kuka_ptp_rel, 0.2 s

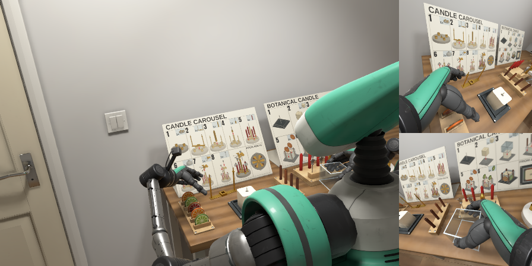R joints 6 43 19 110 80 -66 29, 505 -307 948, 12 76 -64, 99 -16 -1, 75, tips 16 3 125, 21 93 125, 4 93 125, -13 93 122, -28 94 107. L joints 46 36 -13 85 83 -72 19, 599 185 977, -14 -76 -64, -98 19 0, 96, tips 15 12 123, 21 -106 124, 4 -106 125, -13 -107 122, -28 -104 102. Torso joints 227. Base. Camera -393 475 1561, 89 -27 -35, -32 -94 -9

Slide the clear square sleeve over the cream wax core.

R: PTP_REL {A1 3.92, A2 2.64, A3 -0.92, A4 2.42, A5 -0.07, A6 -2.13, A7 6.05}
R: GRIP(60.3)
R: SET_little({little_x -0.9, little_y 0.1, little_z 0.3})
L: PTP_REL {A1 0.03, A2 -0.02, A3 -0.02, A4 -0.06, A5 0.00, A6 0.00, A7 -0.02}
